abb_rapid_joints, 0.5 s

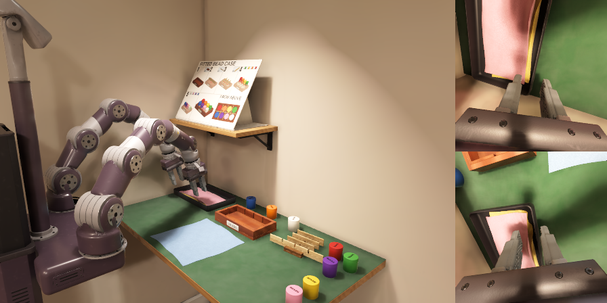R joints -28 44 9 65 -9 49 -57, 570 55 93, 25 0 -97, -97 0 -25, 33. L joints 6 33 8 88 2 36 83, 569 234 95, 26 0 -96, -96 0 -26, 33. Torso joints 561. Base. Camera -219 -1086 613, 62 75 -24, 77 -64 0
T_ROB_R: MoveAbsJ [-28.2,43.8,9.2,65.0,-9.0,49.4,-56.6], vmax, fine, tool0;
T_ROB_R: g_MoveTo 33.2;
T_ROB_L: MoveAbsJ [5.7,33.3,7.5,87.9,2.5,36.0,82.5], vmax, fine, tool0;
T_ROB_L: g_MoveTo 33.3;
Set_torso [561.5];
Set_base [0.0,0.0,0.0];

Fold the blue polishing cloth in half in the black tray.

T_ROB_R: MoveAbsJ [-24.4,31.1,14.6,80.6,-4.9,47.0,-60.4], vmax, fine, tool0;
T_ROB_R: g_MoveTo 40.2;
T_ROB_L: MoveAbsJ [-1.2,27.3,9.5,95.7,0.5,38.9,88.9], vmax, fine, tool0;
T_ROB_L: g_MoveTo 40.4;
Set_base [0.0,-0.2,0.0];
